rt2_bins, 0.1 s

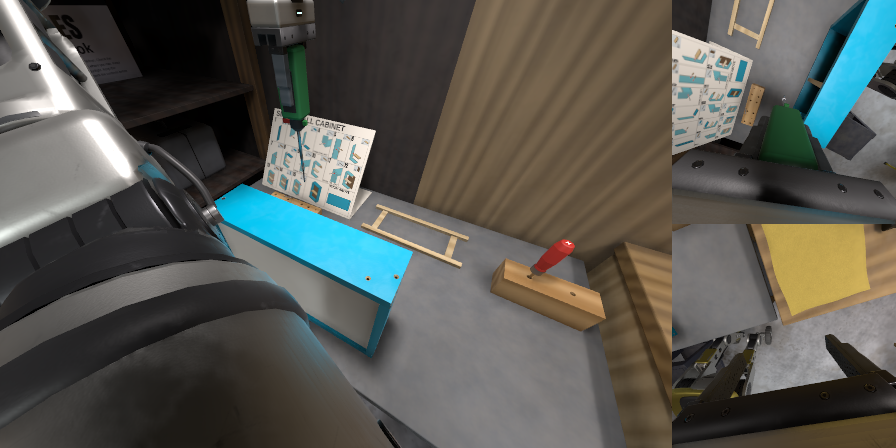R 359 -329 338, 0 -1 -100, 26 -97 1, 110. L 327 459 430, 1 0 -100, -88 -48 -1, 42. Base. Head 50 44. Camera 93 63 543, 46 55 -70, 77 -64 0

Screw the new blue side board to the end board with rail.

0 128 128 128 128 128 128 1 124 108 133 128 128 124 182 128 128 128 128 128
